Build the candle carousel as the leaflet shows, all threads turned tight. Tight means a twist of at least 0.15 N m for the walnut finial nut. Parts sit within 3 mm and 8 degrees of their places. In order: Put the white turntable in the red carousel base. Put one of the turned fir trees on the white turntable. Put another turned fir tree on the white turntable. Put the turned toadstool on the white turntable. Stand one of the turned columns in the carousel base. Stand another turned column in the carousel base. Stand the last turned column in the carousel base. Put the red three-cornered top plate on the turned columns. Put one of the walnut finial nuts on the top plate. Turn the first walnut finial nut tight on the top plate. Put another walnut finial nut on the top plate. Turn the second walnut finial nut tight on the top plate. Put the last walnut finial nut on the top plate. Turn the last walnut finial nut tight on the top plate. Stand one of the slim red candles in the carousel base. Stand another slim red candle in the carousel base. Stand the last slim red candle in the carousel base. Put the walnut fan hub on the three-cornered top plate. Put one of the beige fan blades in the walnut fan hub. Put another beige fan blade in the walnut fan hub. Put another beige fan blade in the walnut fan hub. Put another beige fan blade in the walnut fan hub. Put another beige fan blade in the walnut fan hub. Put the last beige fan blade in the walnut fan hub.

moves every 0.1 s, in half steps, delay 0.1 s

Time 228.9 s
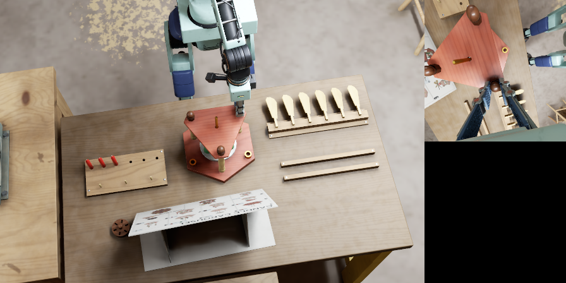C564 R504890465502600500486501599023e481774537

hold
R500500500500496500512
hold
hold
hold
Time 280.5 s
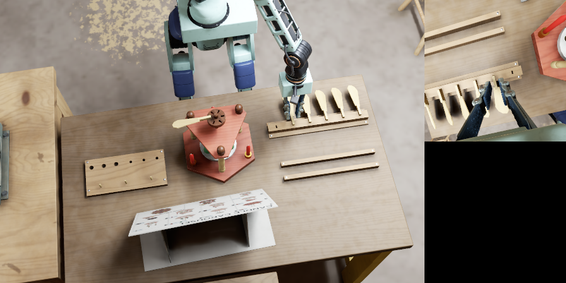C564 R550917473502598483401500485022e503782525

R504532500
R504536500
R500528500
R499516502
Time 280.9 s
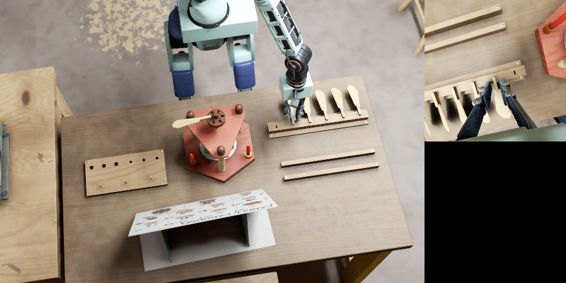C564 R550923473502599483401500486022e507785522

hold
hold
R500498500500500500478
hold
hold
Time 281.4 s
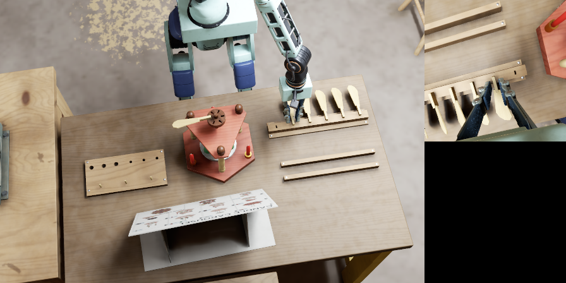C564 R550924474502599483401500486019e508786522

hold
hold
hold
hold
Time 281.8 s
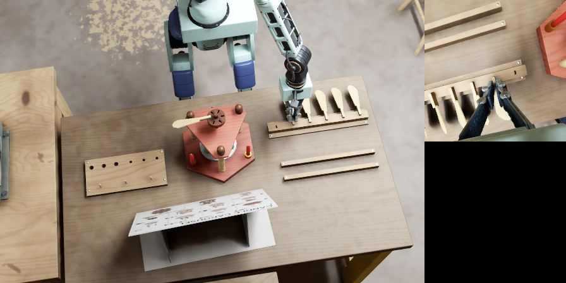C564 R550924474502599483401500486007e508786522

hold
R498478499500504500500
R496454498501510498500
R482430492502528496500
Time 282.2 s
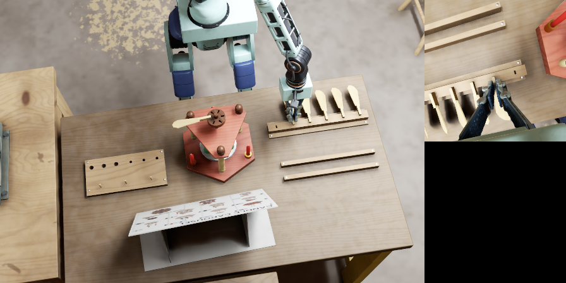C564 R550922474502599484401500487007e507785522

R464418487504546495500
R442410478506554496500
R427414473508552497500
R417418469508554497500
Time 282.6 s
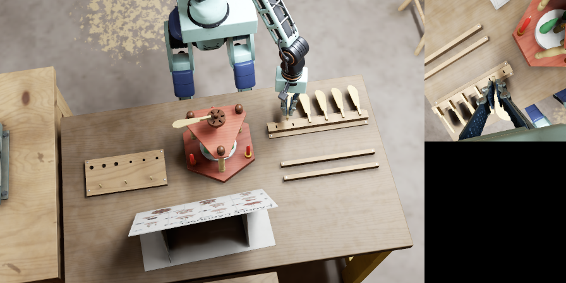C564 R543905471501599485401503516007e498778531

R414418468505556498500
R414418468504558500500
R416418468506558501500
R414418468506558501500
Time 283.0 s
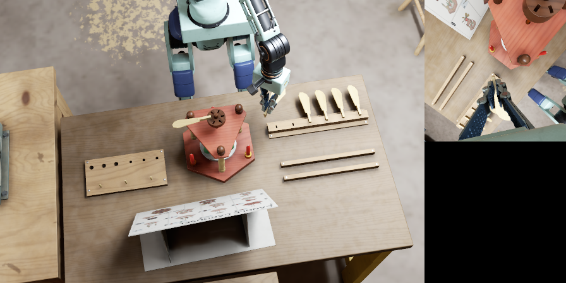C564 R523885463498599490419504559007e489773540

R414420468504558500500
R417424469504556502500
R420432468503554503500
R433464474503554503500
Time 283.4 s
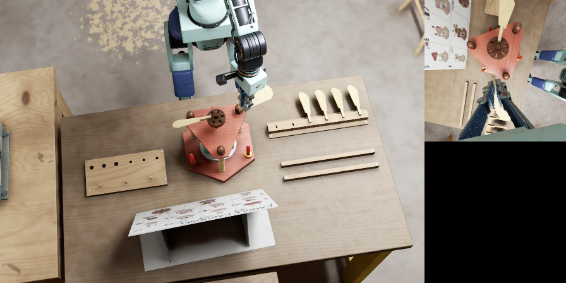C564 R504867456495600495452502587007e485772541

R450496481503554503500
R472518488501540503500
R491526496501522503500
R497518501499510502500
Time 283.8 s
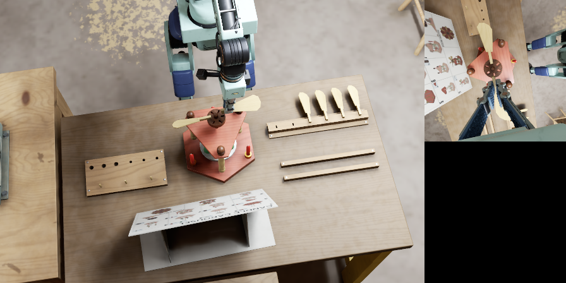C564 R495867452493600499483500599007e486774537

R500506500
hold
hold
hold
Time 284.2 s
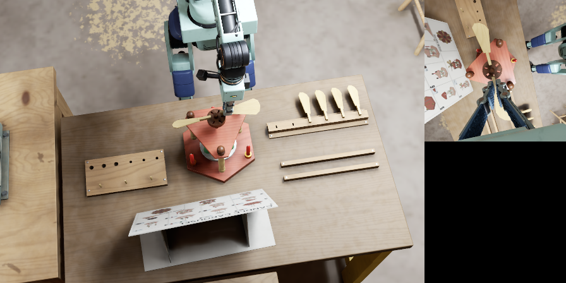C564 R495868452492600499486500599007e486774537

R500502500
R500506500501500503500
R500510500
R500510500
R500510500
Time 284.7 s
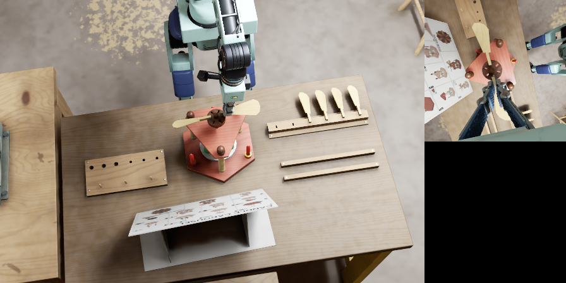C564 R495870452491600499486499599007e486774536

R500510500
R502510501499500502500
R502510501498500504500
R502510501499500506500
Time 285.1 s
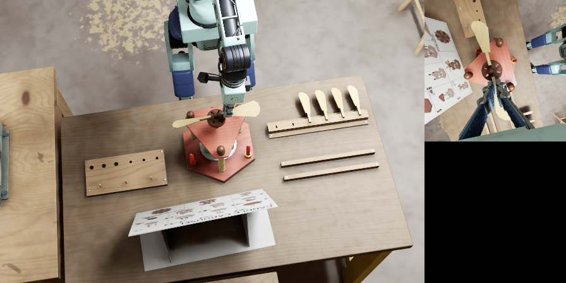C564 R495872452490599499486500599007e487774536

R502510501
R502508501498500504500
hold
R500500500
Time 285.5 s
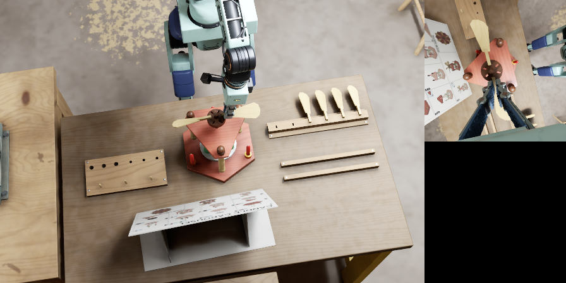C564 R496874453487599498486500599007e487774535

hold
hold
R500500500500500500512
hold
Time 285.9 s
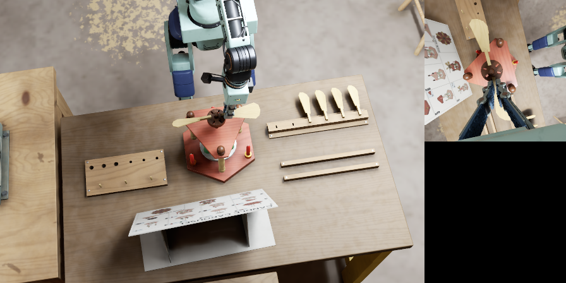C564 R496874453487599498486500599007e487774535

hold
hold
hold
hold
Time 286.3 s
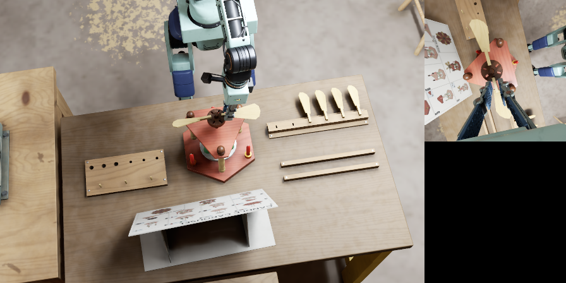C564 R496874453487599498486500599019e487774535

R502486501500494500500
R504464502501486498500
R523452508501470498500
R559458519502452496500
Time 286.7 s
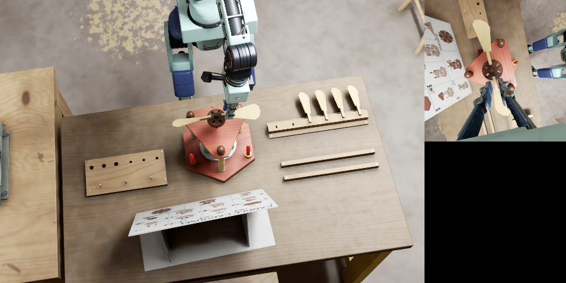C564 R496870453487599498481500598019e487774537

R593472531502444496503
R611490536501450498500
R616506539501456498500
R619518538501462498500
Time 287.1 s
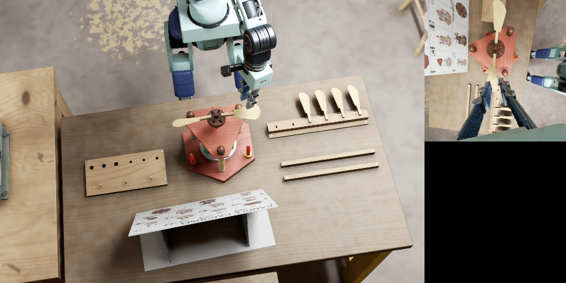C564 R514864459491599494446500584022e488772542

R618526539499460497500
R614534538498456499500
R609548535498450499500
R601566532498444499500
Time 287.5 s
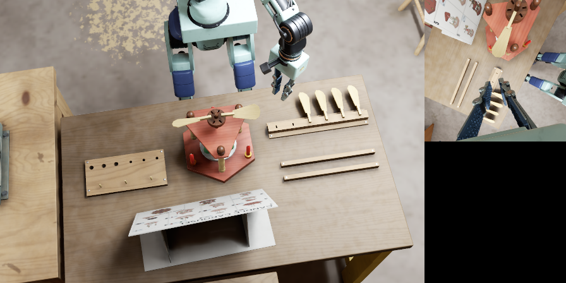C564 R542870468494599490420501560022e495774540

R588582529496442498500e527518468
R573598522496442498500
R555608515496446498500
R537612509496450500500
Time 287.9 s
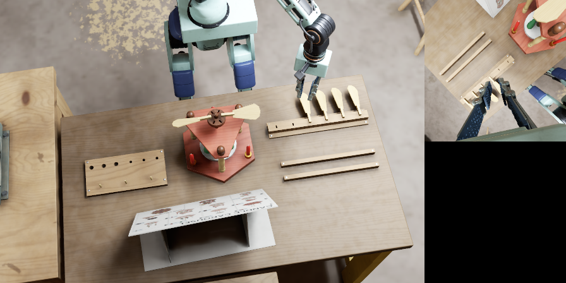C564 R559886474497599487403501526022e501777534

R521604507496456500500
R512590503496464500500
R504572500496476498500
R500552500498484499500
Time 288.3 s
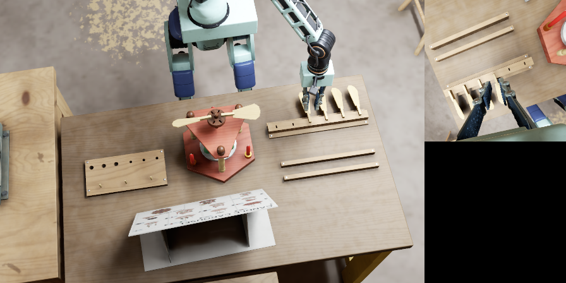C564 R565911476501599484400500491022e509785524

R498528499498492499500
hold
R498502499
hold
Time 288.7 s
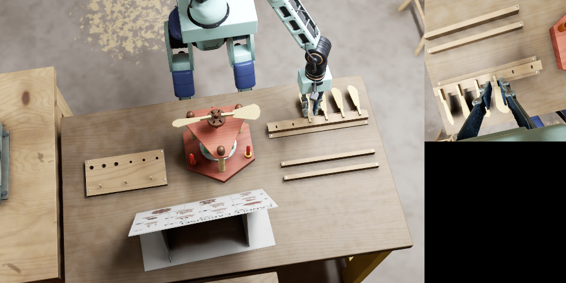C564 R565917476502598483401500486022e510786523

hold
hold
R500518500
R500534500
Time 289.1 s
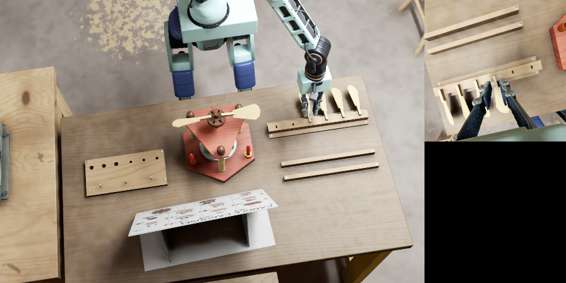C564 R565918475503598483401500486022e511787523

R500538500
R500528500
R497516501
R500504500
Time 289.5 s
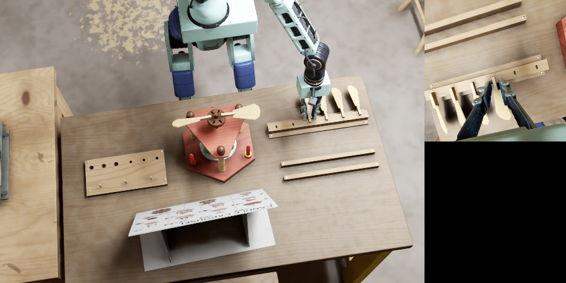C564 R564924476502598483401500486022e514789521

hold
R500500500500500500478
R500500500
hold
hold
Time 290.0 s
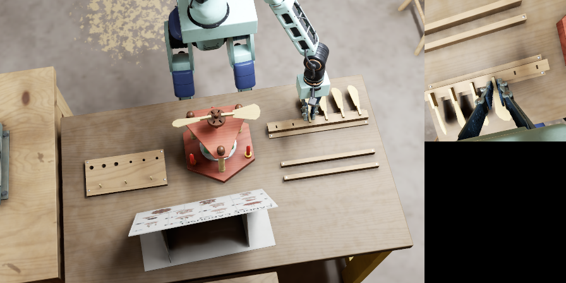C564 R565924475502598483401500486008e514789520

hold
hold
hold
hold
R500478500500498500500
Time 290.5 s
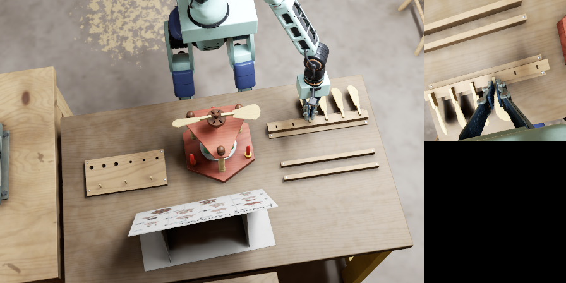C564 R565924475502598483401500486007e514789520

R500454500500492500500
R500426500501476503500
R498408499503460508500
R493394497506446511500
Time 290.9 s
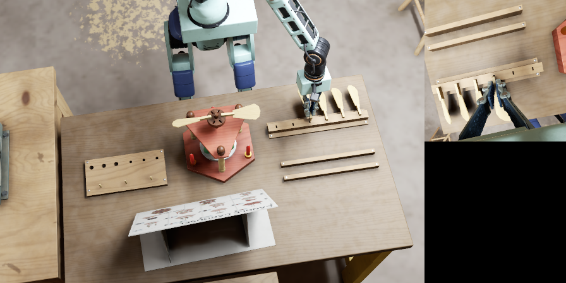C564 R565912476503599483404499474007e506784524

R484386496507436509500
R473390491507432509500
R462396486507432509500e445480518
R450406481508430508500
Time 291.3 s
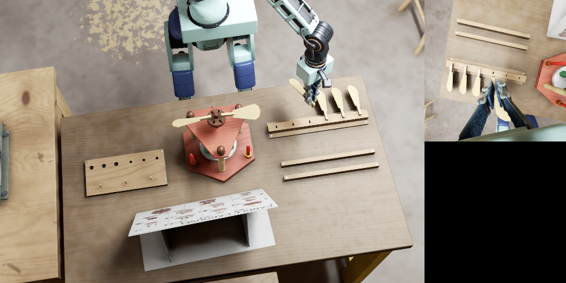C564 R560888474503599488427494432007e494778530

R438418476508430506500
R427428471507430505500
R416438467507432505500
R405452462507432505500
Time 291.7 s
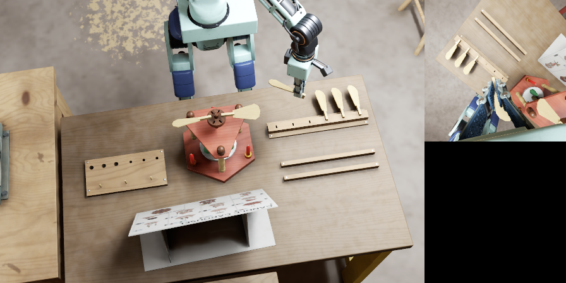C564 R549873469504600494464495407007e486775533

R398462459506434502500
R394472457506438502500
R392476458506440502500
R392480456504446502500
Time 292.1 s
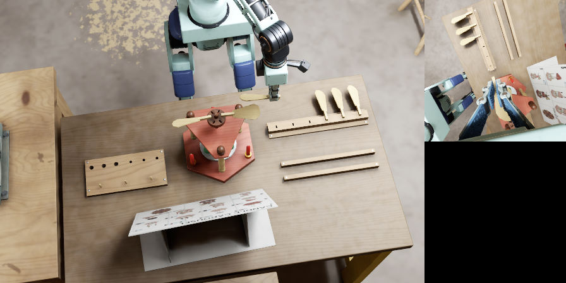C564 R524863459504600500518499402007e476775533

R391484456503452499500
R388488457503450499500
R390494457504446500500e449520467
R402506460505438498500
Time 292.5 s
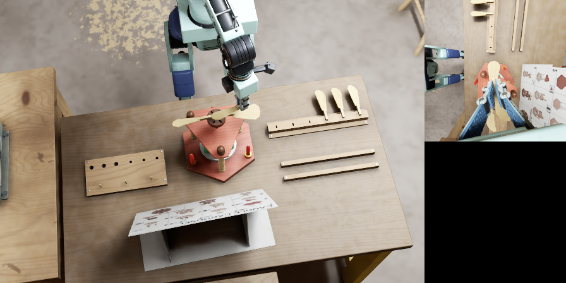C564 R503860451504600503549501413007e470777531

R419518466503436497500
R443528476503438497500
R464532487503444497500
R483534493502458496500
